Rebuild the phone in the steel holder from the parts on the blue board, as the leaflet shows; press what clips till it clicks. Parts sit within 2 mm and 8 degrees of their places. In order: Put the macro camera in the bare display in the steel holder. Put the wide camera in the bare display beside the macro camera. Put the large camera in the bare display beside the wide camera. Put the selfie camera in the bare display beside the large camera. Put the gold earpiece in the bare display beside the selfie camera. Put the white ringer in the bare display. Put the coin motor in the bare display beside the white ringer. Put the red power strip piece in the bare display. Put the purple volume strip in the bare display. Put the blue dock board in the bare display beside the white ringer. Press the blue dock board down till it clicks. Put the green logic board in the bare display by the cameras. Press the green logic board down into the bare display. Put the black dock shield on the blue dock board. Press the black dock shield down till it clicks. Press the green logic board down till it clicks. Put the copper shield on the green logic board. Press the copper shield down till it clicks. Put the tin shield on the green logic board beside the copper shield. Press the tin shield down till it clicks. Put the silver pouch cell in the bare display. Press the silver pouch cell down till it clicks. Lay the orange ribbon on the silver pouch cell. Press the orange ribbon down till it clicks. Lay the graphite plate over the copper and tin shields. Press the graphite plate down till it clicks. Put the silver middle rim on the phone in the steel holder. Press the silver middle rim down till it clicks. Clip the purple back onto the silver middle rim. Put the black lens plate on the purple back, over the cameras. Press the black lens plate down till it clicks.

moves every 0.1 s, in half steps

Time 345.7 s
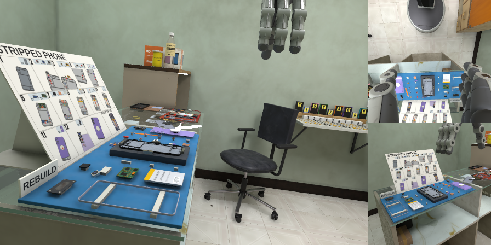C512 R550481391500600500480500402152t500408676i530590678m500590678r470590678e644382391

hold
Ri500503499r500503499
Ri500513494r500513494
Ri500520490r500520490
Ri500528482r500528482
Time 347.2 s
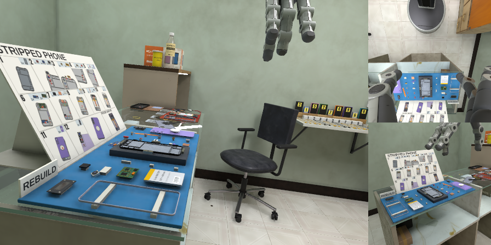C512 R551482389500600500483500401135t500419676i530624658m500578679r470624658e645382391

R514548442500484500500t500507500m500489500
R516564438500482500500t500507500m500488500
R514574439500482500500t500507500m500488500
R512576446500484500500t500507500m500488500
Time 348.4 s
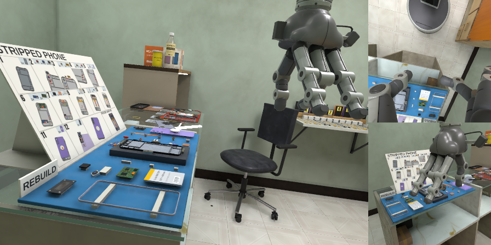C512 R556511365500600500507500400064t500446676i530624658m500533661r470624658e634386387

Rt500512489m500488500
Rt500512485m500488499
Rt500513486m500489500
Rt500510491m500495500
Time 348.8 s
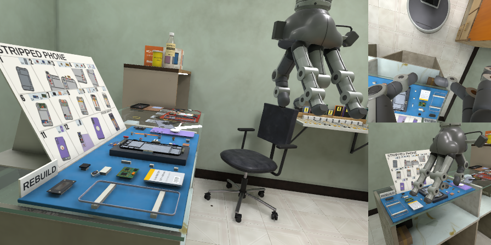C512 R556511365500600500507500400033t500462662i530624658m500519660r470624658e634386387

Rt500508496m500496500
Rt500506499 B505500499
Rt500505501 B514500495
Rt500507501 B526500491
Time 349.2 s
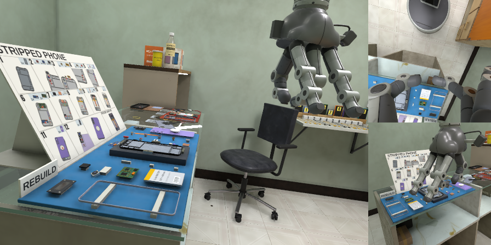C512 R555511366500600500507500400022t500470657i530624658m500516660r470624658e632386388

Rt500506500m500499499 B536500488
Rt500508497i500499501m500489494r500499501 B546499485
Rt500506500i500501499m500499500r500501499 B553499481
Rt500505500m500502501 B559499481
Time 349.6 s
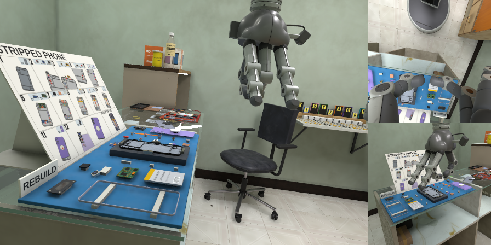C512 R534511377500600500502500400008t500478657i530623658m500510657r470623658e613386395

Rt500504501 B563499480
Rt500502499i500501499m500497499r500501499 B564499479
Rt500508495i500497502m500485492r500497502 B563499479
Rt500502500i500502498m500501501r500502498 B560499480
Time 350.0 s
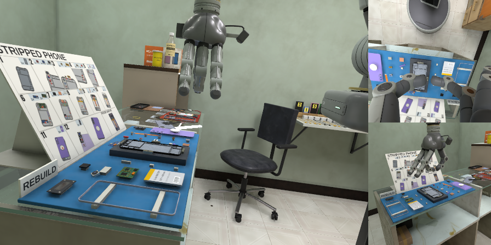C512 R506511393500600500496500400004t500482657i530622659m500510657r470622659e587386405

B555499482
Ri500505496r500505496 B548499485
Ri500505496r500505496 B539499488
B529500491
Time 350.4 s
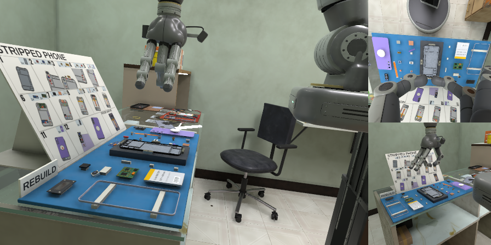C512 R485512407501600500491500400008t500483658i530623658m500514660r470623658e566386415

B517500495
hold
hold
hold
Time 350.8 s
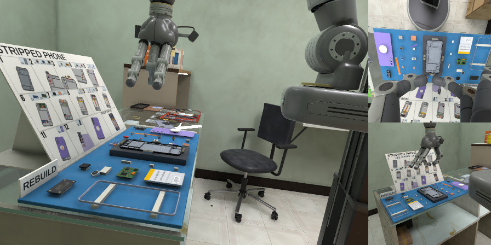C512 R482511409500600500490500401008t500483658i530623658m500515660r470623658e562386417

hold
hold
hold
hold
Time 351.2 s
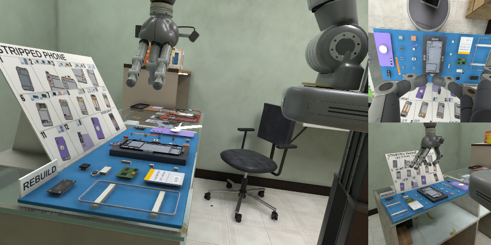C512 R482511409500600500490500401008t500483658i530623658m500515660r470623658e563386417

hold
hold
R500504503500494500500
R498510507500486500500
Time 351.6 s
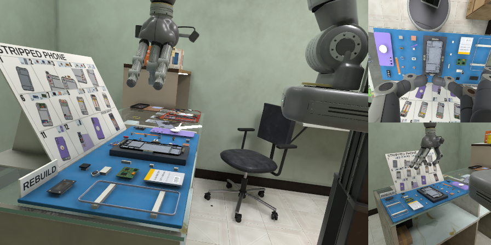C512 R482512409500600500492500400008t500483658i530623658m500515660r470623658e562386417

R492526515500466500500
R486544524500442500500
R481560534500422500500
R479570541500408500500
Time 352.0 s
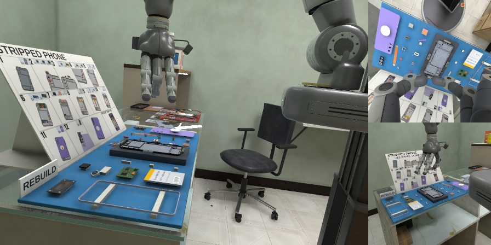C512 R479521414501600500533500406008t500483658i530623658m500515660r470623658e555390422

R479574544498402501500
R478574542498402501500
R479572541500412503500
R479568538500422503500
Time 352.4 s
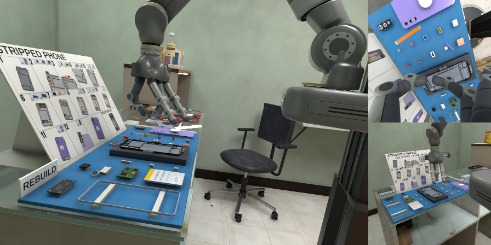C512 R475535423501600500583499445008t500483658i530623658m500515660r470623658e544399434

R483558533501438502500
R487548529501454502500e473540546
R490536519500470500500e485532544
R492524515500486500500e489524530
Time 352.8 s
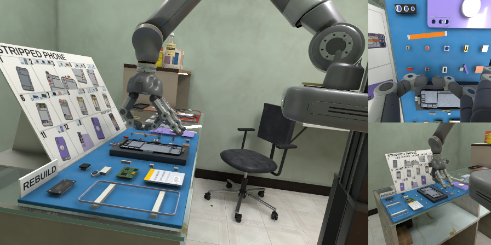C512 R471548429500600500599500486008t500483658i530623658m500515660r470623658e538408444

R496512508501494502500e497512518
R500504503e500506513
Re501502507
R500502500
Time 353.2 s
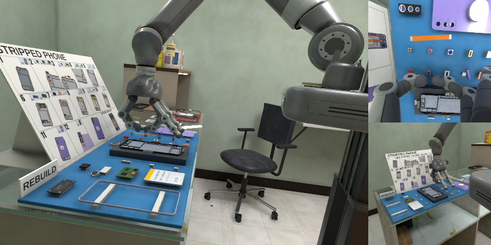C512 R470550431500600500600500490008t500483658i530623658m500515660r470623658e537410447

hold
hold
hold
hold
hold
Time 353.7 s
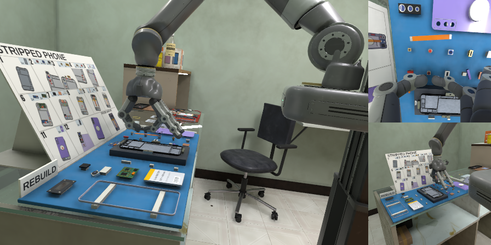C512 R470550431500600501600500490008t500483658i530623658m500515660r470623658e537410447

R500504500
R500510500497502500500
R500516500
R498518501500502500500
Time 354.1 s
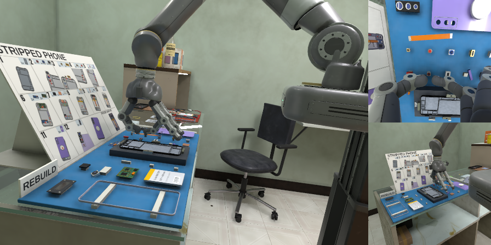C512 R470553431500600499599500489008t500483658i530623658m500515660r470623658e536411448

R499516498
R499514498500502500500
hold
R500504503
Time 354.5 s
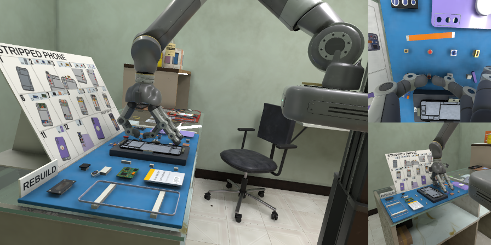C512 R470556431500600499599500488008t500483658i530623658m500515660r470623658e534413448

Rt500505500m500496500
Rm500495500
Rt500505500m500495500
Rt500504500m500495500
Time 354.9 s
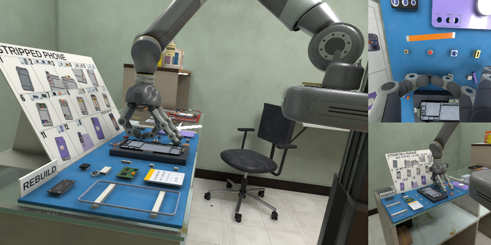C512 R470556431500600499599500488001t500487658i530623658m500512661r470623658e534413448

Rt500499500i500501499m500499499r500501499
Rt500499499
Ri500499500r500499500
Rt500501499m500498499
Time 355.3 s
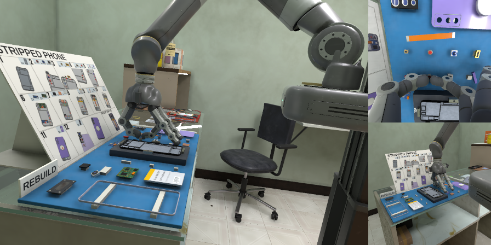C512 R470556431500600500599500488001t500486658i530622659m500511660r470622659e534413448

Rm500499500
hold
R500494500
R500488497i500505496m500498499r500505496
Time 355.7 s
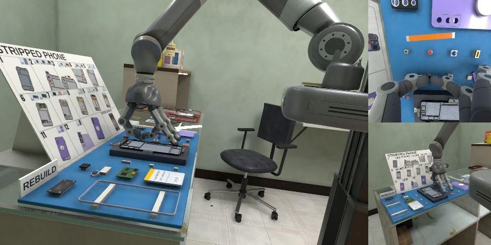C512 R470556431500600500599500488001t500487658i530617664m500511660r470617664e534413448

R501480489
R502476477
R504476452500500497500
R506480430
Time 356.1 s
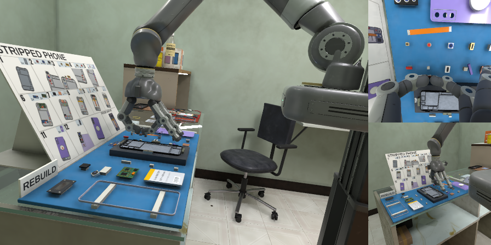C512 R470551427500600500599500488001t500487658i530621660m500511660r470621660e536410445

R506488417500498497500
R508496415499498496500
R506500422
R505502434
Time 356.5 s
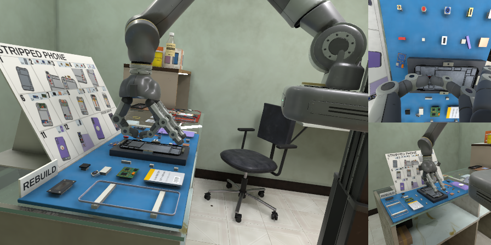C512 R472549407503600499599497489001t500487658i530622660m500511660r470622660e533409437

R505504449
R503504466
R500502482
R501500492
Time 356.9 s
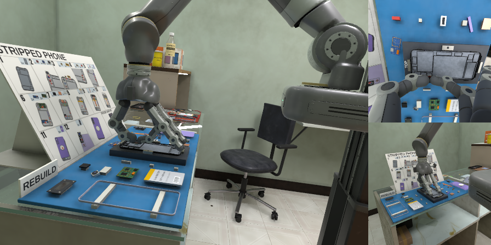C512 R473550399503600499599497489001t500487658i530622660m500511660r470622660e531410433

hold
hold
hold
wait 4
R498506501
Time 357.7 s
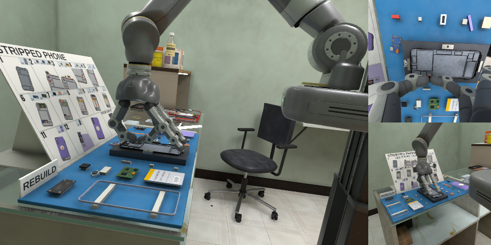C512 R473550399503600499599497489001t500487658i530622660m500511660r470622660e531410433

R498510501502500499500
R500512500
R500510500
R500508500
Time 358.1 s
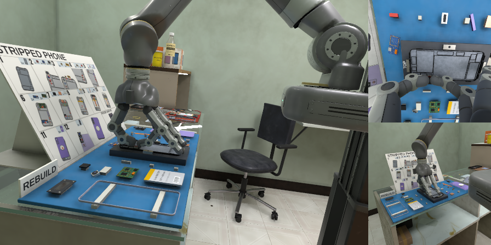C512 R473552399504600500599496489001t500487658i530622660m500511660r470622660e529411432

hold
R501504502t500500501m500499500
Rt500499500m500501500
Rt500497500m500502500
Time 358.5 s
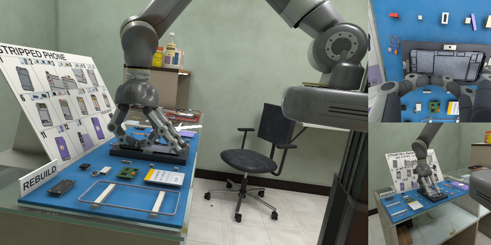C512 R472552399503600500599497489001t500487658i530622660m500511660r470622660e529411432

Rt500496500m500503500
hold
Rt500498501i500501499m500503501r500501499
Ri500502498m500501500r500502498
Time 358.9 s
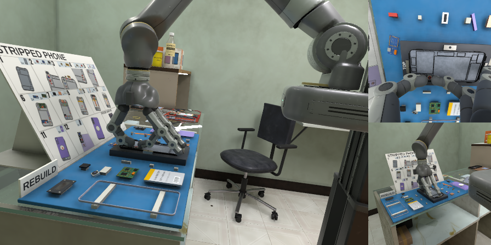C512 R473553399503600500599497489008t500483658i530622660m500515660r470622660e529412432

hold
Ri500503497r500503497
Ri500504496
Rr500504496
Ri500505496r500505496
hold
R501496504500502500500
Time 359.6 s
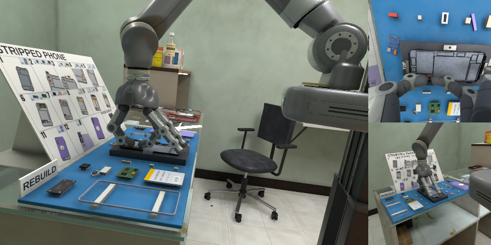C512 R473553399504600500599496489008t500483658i530625657m500514660r470625657e529411432

R503490516500506500500i500501499r500501499
R510488541500516500500
R517488567500526503500t500499500m500502500
R523492590500534503500
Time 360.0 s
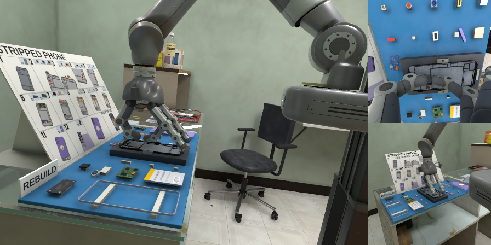C512 R475550410502600499596498474009t500483658i530625656m500515660r470625657e533408436

R526496603501538502500
R529500606501538502500t500499500
R528500602501534502500e531486528
R523502587501526502500e525490524
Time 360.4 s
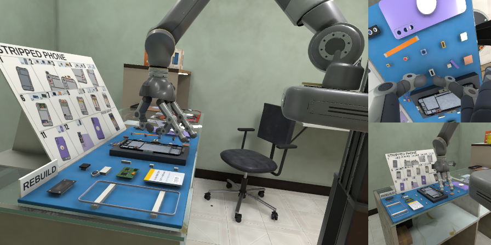C512 R481550433501600500586499449011t500482658i530625657m500516660r470625657e541404443

R517502574501518502500e519496523
R515502555500512500500
R511500538500506500500
R504500520
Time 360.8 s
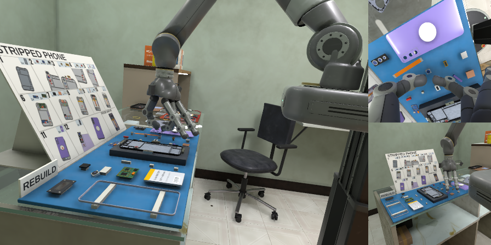C512 R484550444500600499581500442011t500482658i530625657m500516660r470625657e545404448

R501500507
hold
R500500500
hold
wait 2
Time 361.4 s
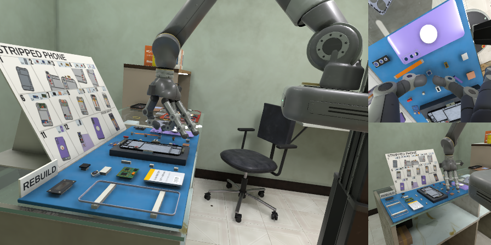C512 R484551444500600500582500442011t500482658i530625657m500516660r470625657e545404449

hold
hold
R500500500500494500500
R500498500500484500500
R501498502500466500500
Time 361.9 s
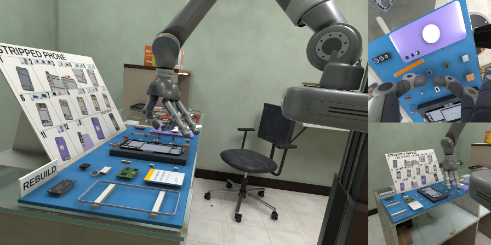C512 R484550444500600500587500450011t500482658i530625657m500516660r470625657e545404449

R501500502500452500500
R501500502500450500500
R500500500501456502500
R500500500501470502500e505508519
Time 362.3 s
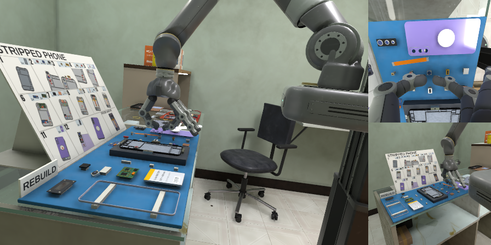C512 R484550444500600500599500483011t500482658i530625657m500516660r470625657e546405452

R500500500500484500500
R498500501500492500500e504508517
Re504506515
hold
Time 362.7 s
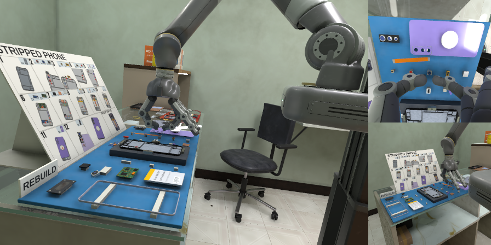C512 R484550444500600500599500489011t500482658i530625657m500516660r470625657e548406456

hold
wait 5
R501506502
R501512502
R500516500499500498500
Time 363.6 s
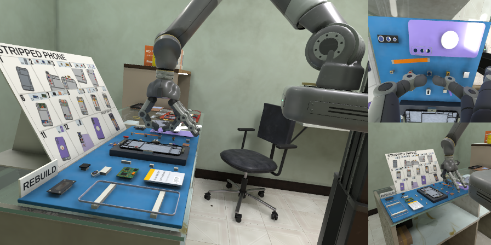C512 R484552445500600500599500489011t500482658i530625657m500516660r470625657e547407457

R500518500
R502518499
R502514499
hold
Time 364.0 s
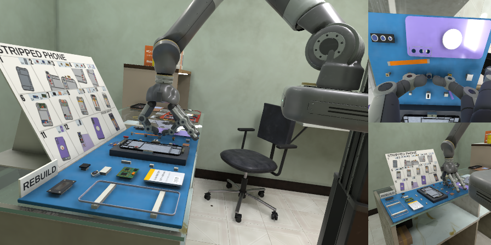C512 R484555444500600500599500489011t500482658i530625657m500516660r470625657e545409458

R501504502
hold
Rt500505500m500495500
hold
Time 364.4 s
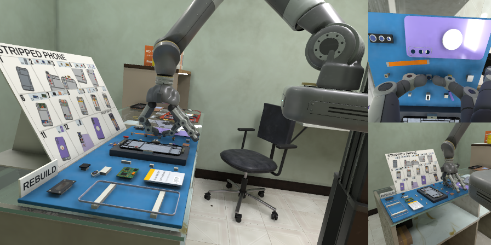C512 R484556445500600500599500489011t500482658i530625657m500516660r470625657e545410458

Rt500505500m500495500
Rt500501500m500498500
Rt500500499i500498502m500498499r500498502
Ri500497503r500497503
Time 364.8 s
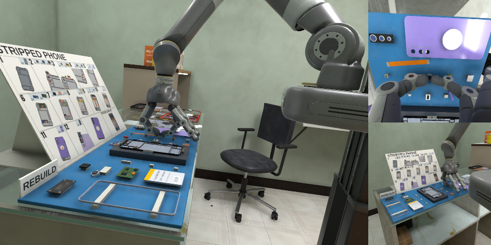C512 R484556445500600500599500489005t500485659i530625657m500513661r470625657e545410458

hold
hold
R498494494500506500500
R494488487500516500500
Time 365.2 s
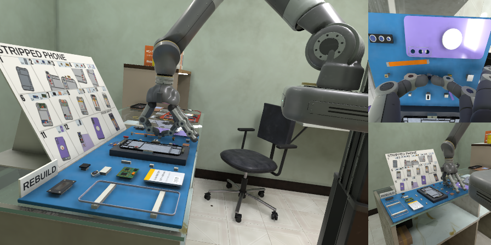C512 R484556444500600500599500488005t500485658i530622659m500513661r470622659e545409457

R490480469500536500500m500499499
R485476450500556500500
R478476433500576500500
R473480421500588500500
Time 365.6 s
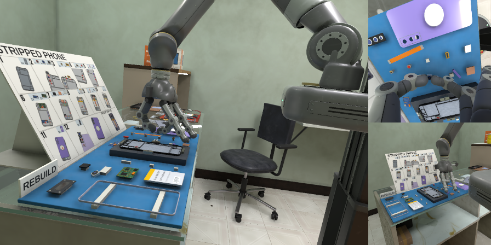C512 R481551434500600500585500448005t500484658i530622659m500513660r470622659e542406448

R472488419502590499500
R472494419502590499500
R472498419500584500500
R473502421500580500500
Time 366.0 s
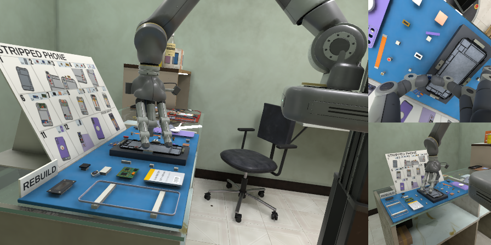C512 R474549416501600500533500406005t500484658i530622659m500513660r470622659e536405433

R477504428500568500500
R480502439498550501500
R486502455498532501500
R490502469500518500500
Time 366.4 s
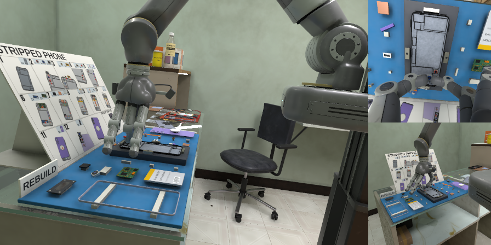C512 R470550402500600500493500400005t500484658i530622659m500513660r470622659e532406422

R495502481500508500500
R497500490
hold
hold
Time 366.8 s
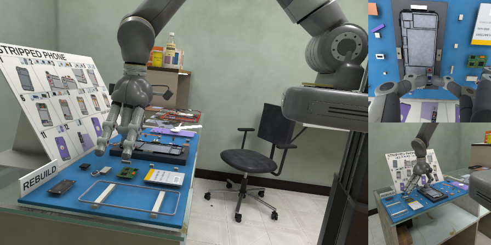C512 R469550399500600500489500401005t500484658i530622659m500513660r470622659e531407420

hold
hold
R500500500
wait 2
R500504500
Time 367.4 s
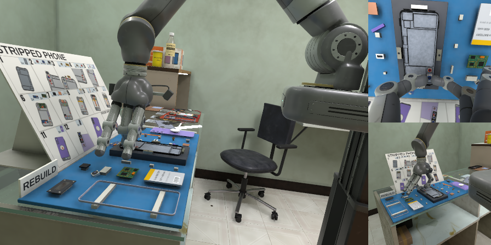C512 R469550399500600500489500401005t500484658i530622659m500513660r470622659e531407421

R500508500501502502500
R500510500
R500510500
R500508500
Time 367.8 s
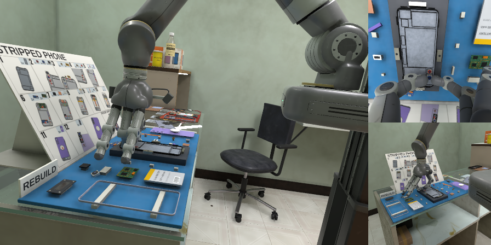C512 R469552399500600500489500401005t500484658i530622659m500513660r470622659e530408420

hold
hold
Rt500499500m500501500
Rt500498500m500503500
hold
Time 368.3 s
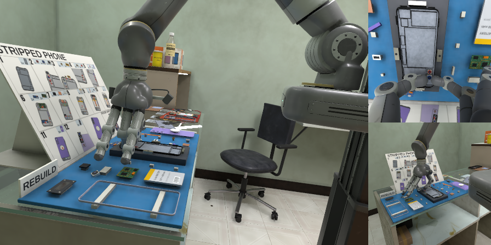C512 R469553399500600500489500401005t500484658i530622659m500513660r470622659e530408420

hold
hold
hold
hold
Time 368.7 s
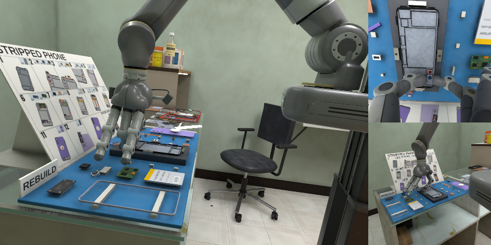C512 R469553399500600500489500401010t500483658i530622659m500515660r470622659e530408420

R500496500500504500500
R499492496500514500500
R499488490497536500500i500501499r500501499
R502486483496558501500t500498500i500502498m500502500r500502498
